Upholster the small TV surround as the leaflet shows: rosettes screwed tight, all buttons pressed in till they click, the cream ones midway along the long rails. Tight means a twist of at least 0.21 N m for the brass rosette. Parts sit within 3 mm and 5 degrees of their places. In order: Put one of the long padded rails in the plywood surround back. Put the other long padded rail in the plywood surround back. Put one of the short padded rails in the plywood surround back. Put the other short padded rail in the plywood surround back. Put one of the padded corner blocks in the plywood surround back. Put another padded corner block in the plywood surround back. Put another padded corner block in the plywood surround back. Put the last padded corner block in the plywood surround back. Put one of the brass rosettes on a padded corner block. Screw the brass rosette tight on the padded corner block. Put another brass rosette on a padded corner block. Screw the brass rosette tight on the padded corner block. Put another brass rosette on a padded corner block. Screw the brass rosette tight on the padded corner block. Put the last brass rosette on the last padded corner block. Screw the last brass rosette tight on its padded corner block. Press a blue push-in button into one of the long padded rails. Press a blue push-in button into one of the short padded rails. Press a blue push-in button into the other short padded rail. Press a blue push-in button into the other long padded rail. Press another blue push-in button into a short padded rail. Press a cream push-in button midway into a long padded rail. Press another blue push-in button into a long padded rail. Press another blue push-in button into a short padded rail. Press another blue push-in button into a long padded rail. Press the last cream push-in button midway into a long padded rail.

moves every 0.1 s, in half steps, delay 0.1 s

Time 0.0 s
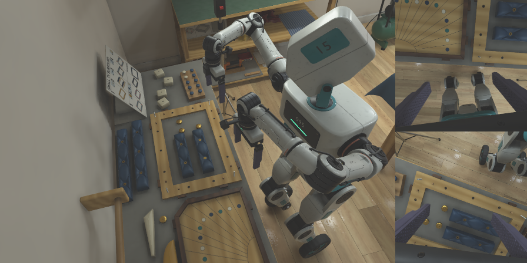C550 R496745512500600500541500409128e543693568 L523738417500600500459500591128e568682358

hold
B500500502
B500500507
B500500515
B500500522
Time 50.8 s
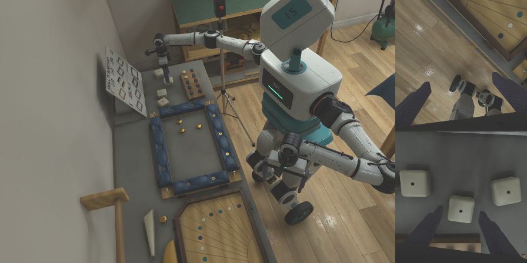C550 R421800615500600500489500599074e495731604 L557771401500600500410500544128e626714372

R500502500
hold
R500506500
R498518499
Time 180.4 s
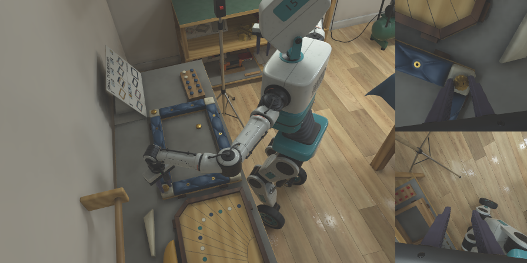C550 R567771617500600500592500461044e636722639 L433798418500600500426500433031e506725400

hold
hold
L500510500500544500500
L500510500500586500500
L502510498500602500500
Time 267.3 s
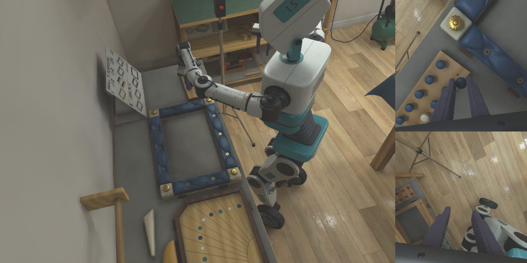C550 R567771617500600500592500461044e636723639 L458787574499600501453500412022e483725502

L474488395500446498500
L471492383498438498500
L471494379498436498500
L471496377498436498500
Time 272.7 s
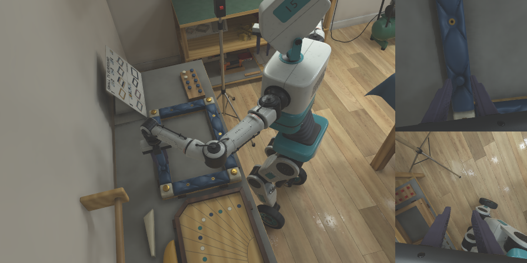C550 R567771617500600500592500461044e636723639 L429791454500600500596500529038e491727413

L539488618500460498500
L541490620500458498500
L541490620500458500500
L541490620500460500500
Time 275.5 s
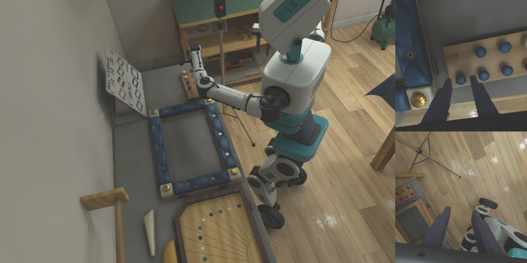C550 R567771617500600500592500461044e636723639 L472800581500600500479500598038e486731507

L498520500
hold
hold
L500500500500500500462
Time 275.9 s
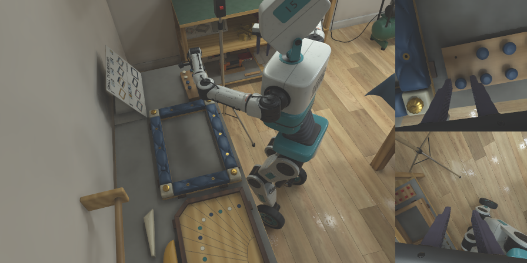C550 R567771617500600500592500461044e636723639 L472802581500600500479500598038e487733507

hold
hold
hold
hold
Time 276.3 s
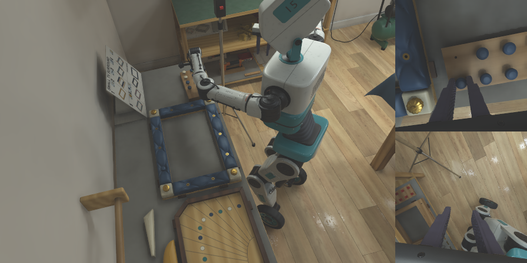C550 R567771617500600500592500461044e636723639 L472802581500600500479500598022e487733507

hold
L500466500
L500432496
L499414476
L496420448
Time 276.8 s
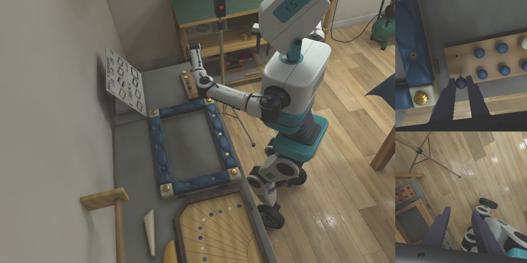C550 R567771617500600500592500461044e636723639 L472790579499600500479499598022e484727505

L490448413e455474414
L489478383
L489492369
L487492369
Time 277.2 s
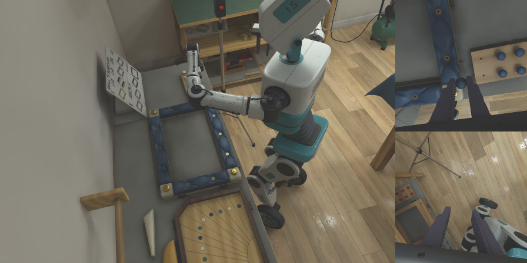C550 R567771617500600500592500461044e636723639 L469783556499600501479498598022e475725481

L487494369
L489496369e495500376
L489498367e507496376
L487500369
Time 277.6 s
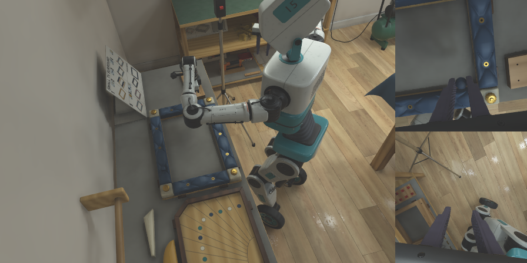C550 R567771617500600500592500461044e636723639 L467781531499600501479499598022e473725460

L487502369
L487504369
L489506369
L489506369
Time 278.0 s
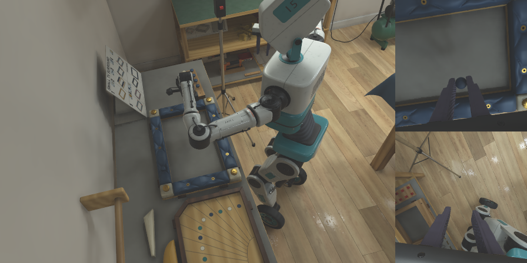C550 R567771617500600500592500461044e636723639 L463782499499600501479499598022e482726427

L487506369
L487508371
L487510371
L487510371
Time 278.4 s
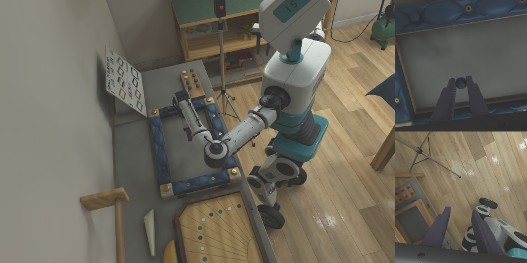C550 R567771617500600500592500461044e636723639 L461783471500600501479499598022e498725406

L487510373
L487510373
L487510375e568498459
L489510381e559500470
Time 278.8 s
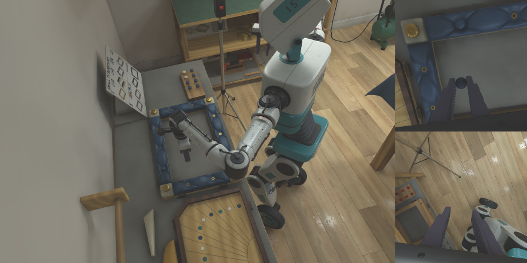C550 R567771617500600500592500461044e636723639 L458786443500600501479499598022e515724394

L490510402e547500478
L493508426
L496504462
hold
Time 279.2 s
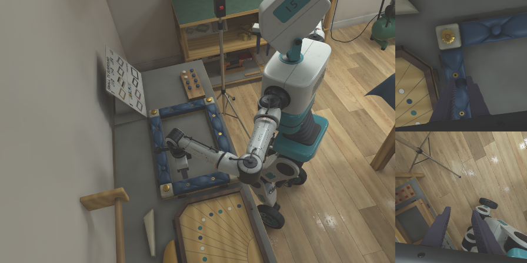C550 R567771617500600500592500461044e636723639 L456787426500600501479499598022e523723391

L500500500
hold
L500502500
L504516492
L509532484
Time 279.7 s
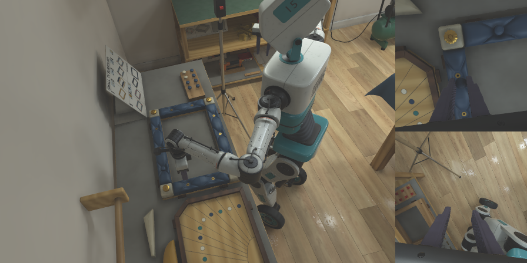C550 R567771617500600500592500461044e636723639 L456788426500600500479500598022e523723391

L508534488
L502528496
L500528500
L500532500
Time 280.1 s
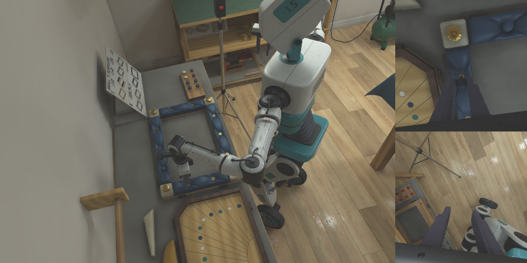C550 R567771617500600500592500461044e636723639 L457795424500600500479500598022e524723390

L500536500
L500534500
L500528500
L500522498
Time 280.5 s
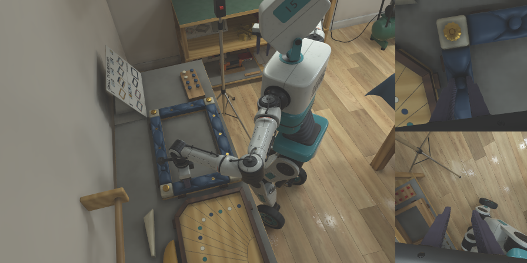C550 R567771617500600500592500461044e636723639 L458802424500600500479500598022e524722390

L500516500
hold
hold
hold
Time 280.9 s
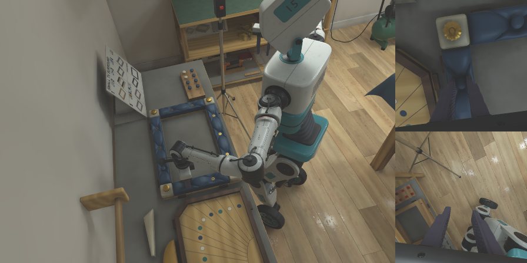C550 R567771617500600500592500461044e636723639 L458803424499600500479500598022e524722390

L500506500
L500496500
hold
hold
hold
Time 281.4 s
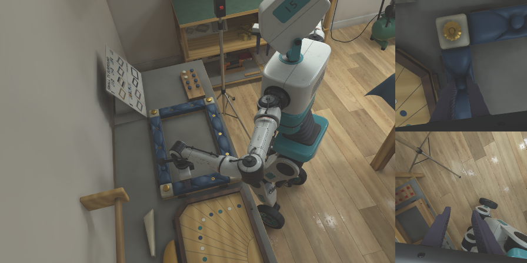C550 R567771617500600500592500461044e636723639 L458803424500600500479500598022e524722390

hold
L500494500500500500516
hold
hold
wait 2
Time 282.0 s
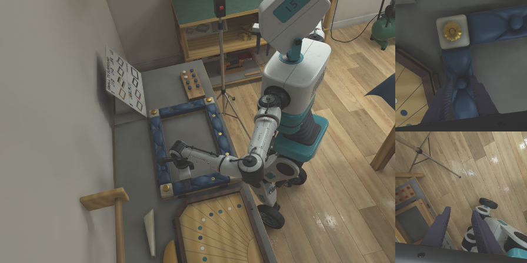C550 R567771617500600500592500461044e636723639 L458802424500600500479500598038e524722390

hold
L500470502
L502438508500502500500e504506498
L515430537500514500500e496508502
L527438571500528500500e486506505
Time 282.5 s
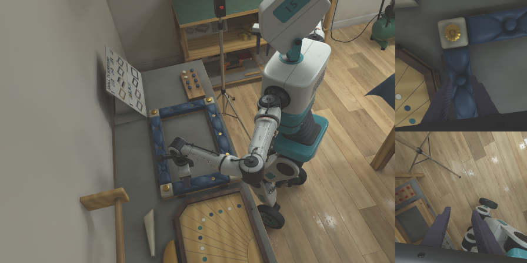C550 R567771617500600500592500461044e636723639 L458793426500600500481500598038e524723390

L534446593500536498500
L538454604500540498500
L540460610500544500500
L542464610500544498500
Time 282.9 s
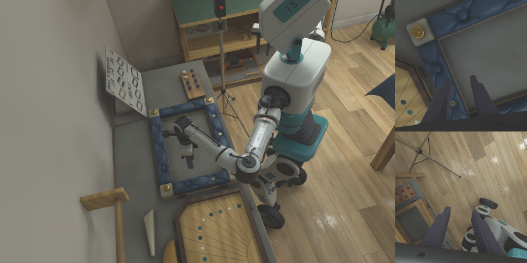C550 R567771617500600500592500461044e636723639 L466781446499600500509500600038e516724394

L543468612500544498500
L543472614502544498500
L541474612502544498500
L540478606500542498500
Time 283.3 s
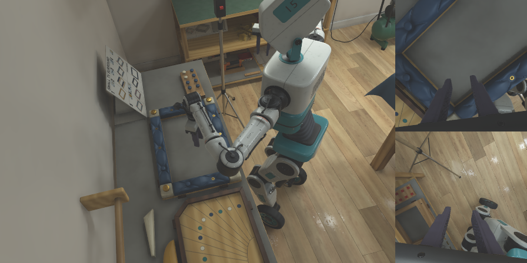C550 R567771617500600500592500461044e636723639 L475774471500600500542501591038e499724405

L532484587500534498500
L523488563502524500500e458492550
L513494533502512500500e481492525
Le496498506
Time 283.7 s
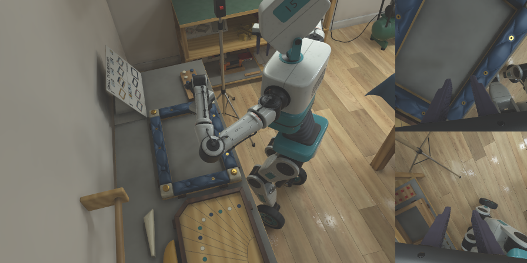C550 R567771617500600500592500461044e636723639 L482771488499600499561501579038e488723416

hold
hold
L500500500
B500500506
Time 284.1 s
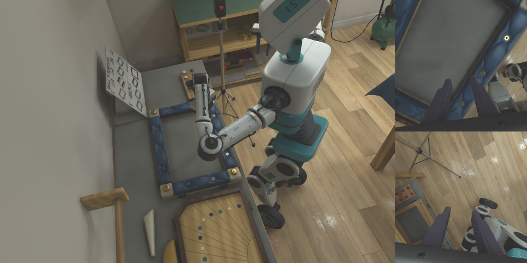C550 R567771617500600500592500461044e636723639 L482771488500600500562500579038e489723416

B500500516
L500500500 B500500527
R498500498 L500500498 B500500538
B500500548
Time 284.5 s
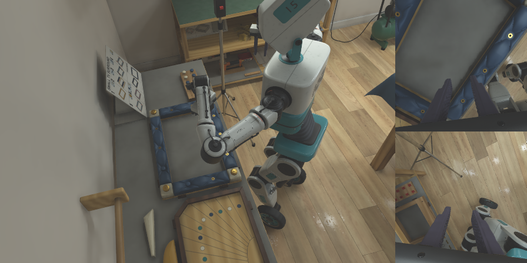C550 R561771615500600500594500467044e626723642 L483771482500600500557500582038e496723408

B500500556
B500500563
B500500569
R498500499 L501500498 B500500574
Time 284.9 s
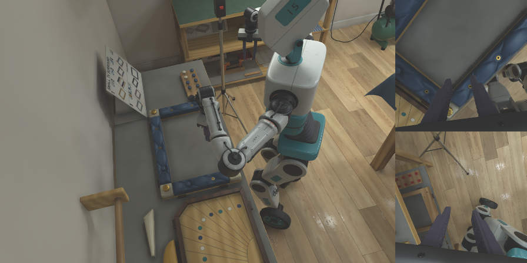C550 R542771607500600500599500484044e599723646 L490771462500600500541500591038e517723391

B500500576
B500500577
B500500576
B500500574
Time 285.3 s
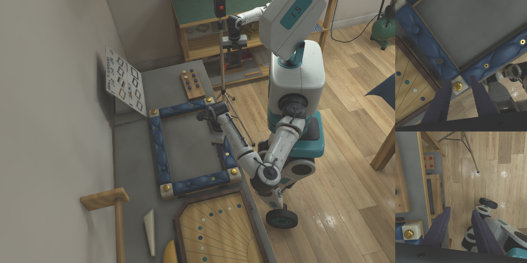C550 R519771592500600500600500508044e566723643 L503771439500600500519500598038e546723376

B500500570
B500500564
B500500557
B500500549
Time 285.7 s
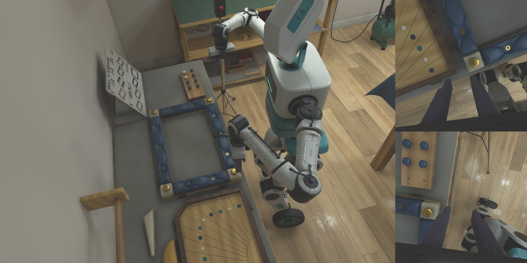C550 R503771574500600500596500529044e540723635 L519771421500600500498500600038e573723369

R501500501 L499500501 B500500539
B500500529
B500500518
B500500507
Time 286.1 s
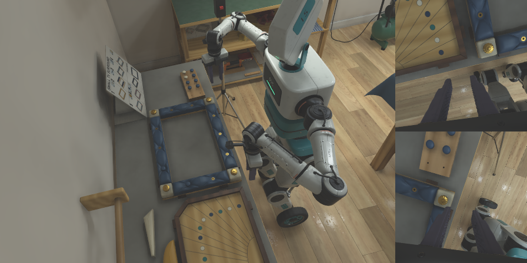C550 R497771564500600500592500539044e528723629 L529771414500600500487500599038e586723368

R500500503 L499500501
hold
hold
hold
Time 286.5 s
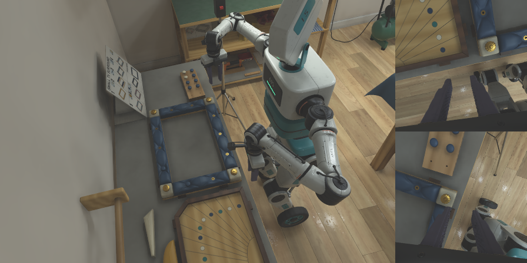C550 R496771564500600500592500540044e528723629 L529771413500600500486500599038e586723368

E498500
E483500
E454500
E420500
E391500
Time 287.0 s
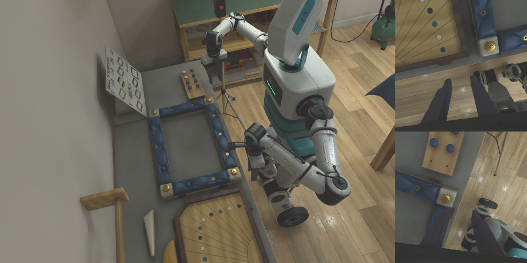C550 R496771564500600500592500540044e528723629 L529771413500600500486500599038e586723368

E375500
E373500
E388500
E416500
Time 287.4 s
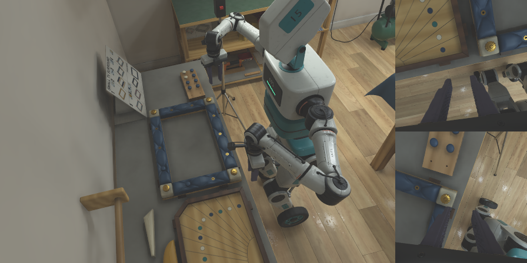C550 R496771564500600500592500540044e528723629 L529771413500600500486500599038e586723368

hold
hold
hold
hold
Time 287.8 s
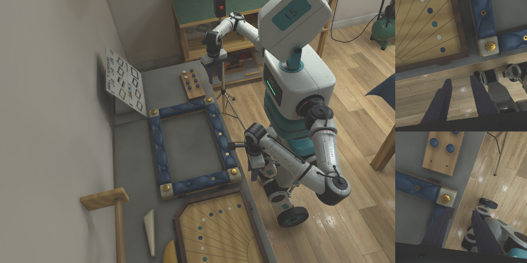C550 R496771564500600500592500540044e528723629 L529771413500600500486500599038e586723368

hold
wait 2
R472510517500488500494
R443520537500476500500
R421530552500468500500
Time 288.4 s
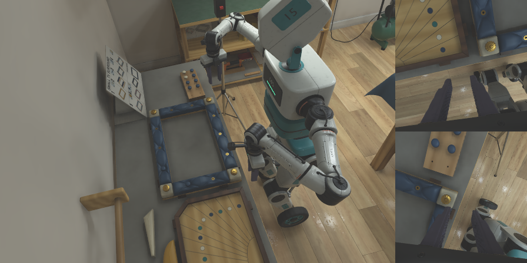C550 R492772566500600500589500545043e529724630 L529771413500600500486500599038e586723368

R407538560500462502500
R399544562500458502500
R399550562502458502500
R405556560502460502500
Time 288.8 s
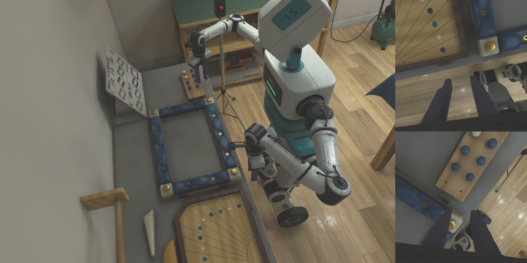C550 R472781579501600499573500569038e526727628 L529771413500600500486500599038e586723368

R413560554500464502500
R439562539500474504500
R466556521502486504500
R486532508
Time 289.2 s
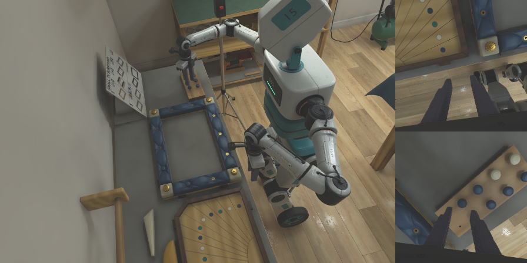C550 R457794590501600499555500584038e522730625 L529771413500600500486500599038e586723368

R494510502
R500502500500500502500
hold
R500502500
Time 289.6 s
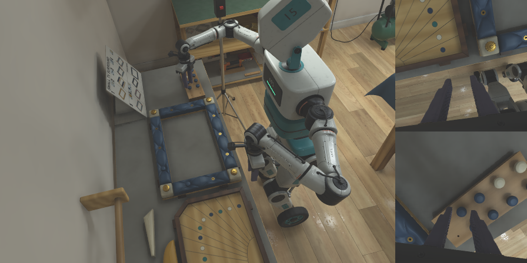C550 R456797590500600500554500584038e522731625 L529771413500600500486500599038e586723368

R502512500
R506522498
R504524498
R502520500
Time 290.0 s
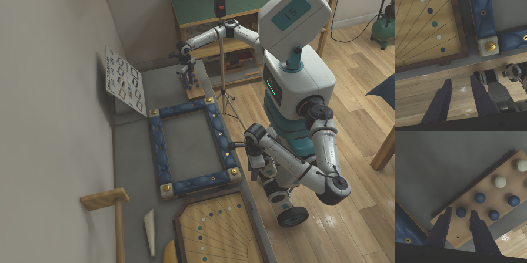C550 R456800590500600500554500584038e523732625 L529771413500600500486500599038e586723368

R500512500
hold
hold
R500500502500500500462
hold
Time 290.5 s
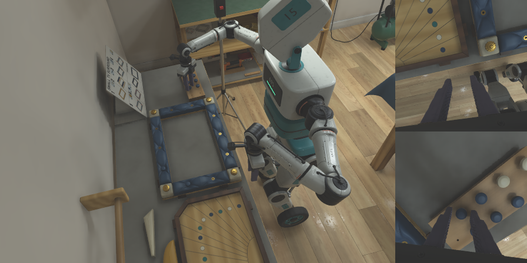C550 R456802590500600500554500584038e523732625 L529771413500600500486500599038e586723368

R500500500
hold
hold
hold
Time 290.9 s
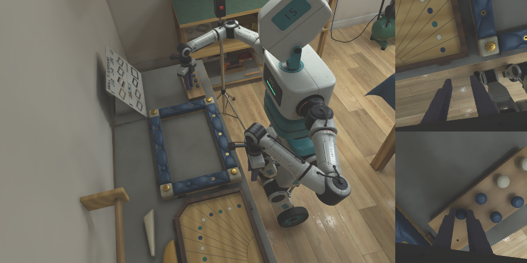C550 R456802590500600500554500584022e523732625 L529771413500600500486500599038e586723368

hold
hold
R500472500
R500444498500498500500
R502428490500492500500e494474498
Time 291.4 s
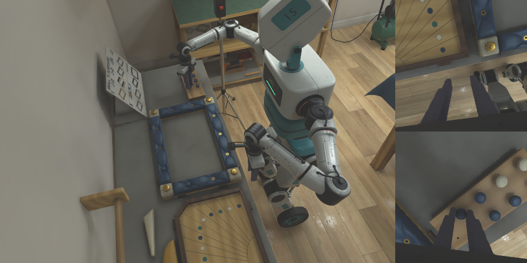C550 R456796590500600500553500584022e523731626 L529771413500600500486500599038e586723368

R504428480500486500500
R503450466500478500500
R507478452500470498500
R508496432500456498500
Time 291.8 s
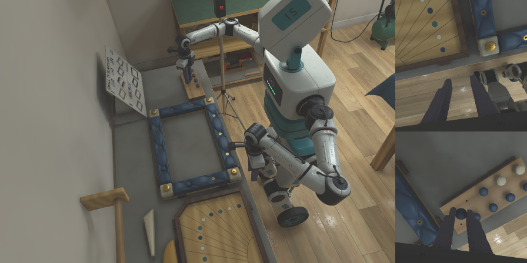C550 R457785583500600500539500592022e520727623 L529771413500600500486500599038e586723368

R510504414500444500500
R512508404500440500500
R512508406498440500500
R510506424498450500500
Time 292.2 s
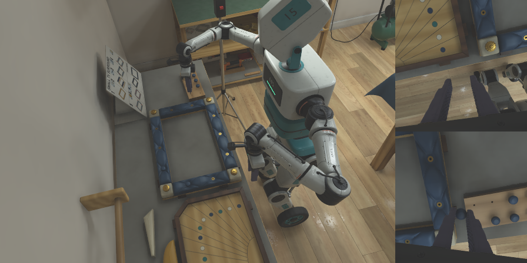C550 R460787563500600500495500600022e512728616 L529771413500600500486500599038e586723368

R509506446498464500500
R505504470498480500500
hold
hold
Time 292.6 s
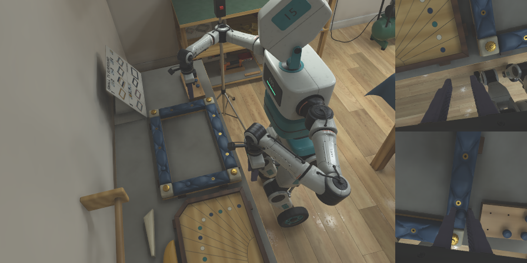C550 R461787555500600499478501597022e509729613 L529771413500600500486500599038e586723368

hold
R498516492
R496532486502500500500
R496534490
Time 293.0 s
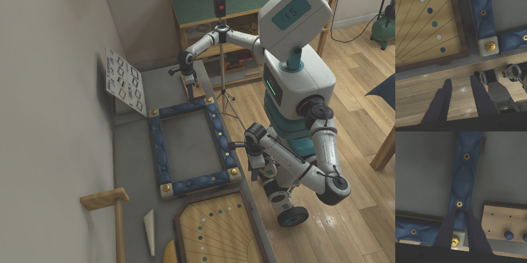C550 R461791554500600500478500598022e508730611 L529771413500600500486500599038e586723368

R498530496
R500530500
R500532500
R500534500
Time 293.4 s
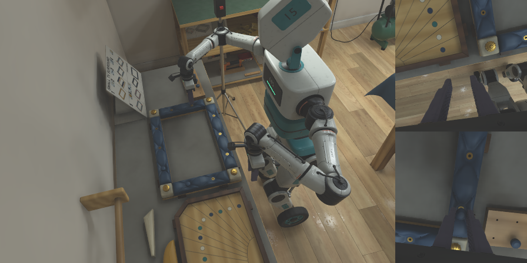C550 R460797553500600500478500598022e508732611 L529771413500600500486500599038e586723368

R500534500
R500528500
R500522500
hold
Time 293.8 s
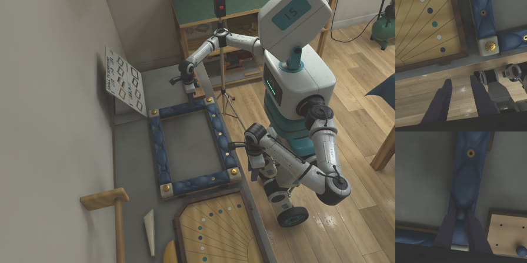C550 R460802553499600500478500598022e508735611 L530771413500600500486500599038e586723368

R500516502
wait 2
R500506502
R500496502
hold
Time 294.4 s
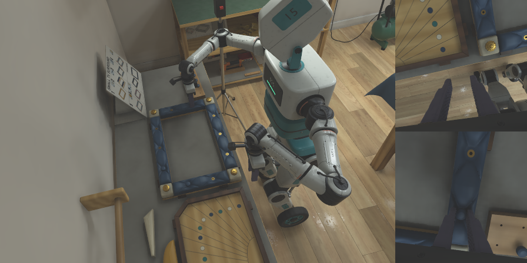C550 R460802553500600500478500597022e508735611 L529771413500600500486500599038e586723368

R500494502
hold
hold
R500494502500502500516
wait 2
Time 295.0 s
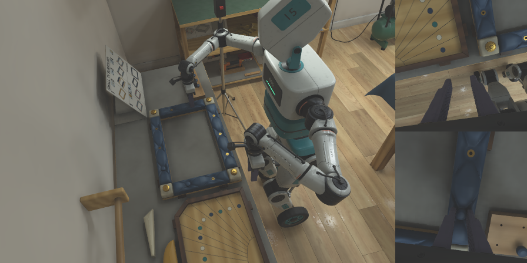C550 R460802553500600500478500598022e508735611 L529771413500600500486500599038e586723368

hold
hold
hold
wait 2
R500468498
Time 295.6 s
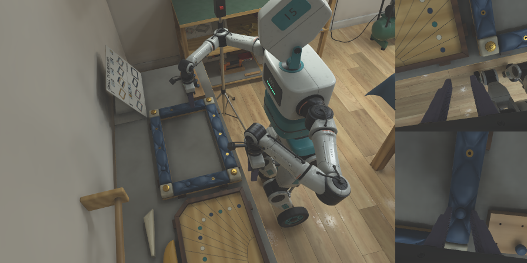C550 R460802553500600500479500598038e508734611 L529771413500600500486500599038e586723368

R502440506500498500500e500474504
R511442544500492500500e523468531
R518462586500484500500
R522480610500480500500
